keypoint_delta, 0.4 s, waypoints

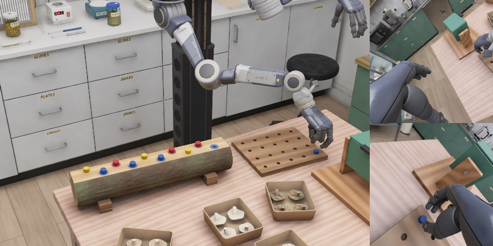R 465 992 1550, 0 100 0, 74 0 -67, 23, tips 15 28 125, 24 66 126, 6 66 125, -10 40 66, -22 39 59. L 583 679 1830, 0 100 0, -47 0 88, 96, tips 15 12 123, 21 -106 124, 4 -106 125, -13 -107 122, -28 -104 102. Base. Camera 1915, 0 51 86, 100 1 0

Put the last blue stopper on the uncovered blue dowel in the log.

R498506498503500497497500504t500500500m500499500r500500500l500501499 L500500500 B500500500
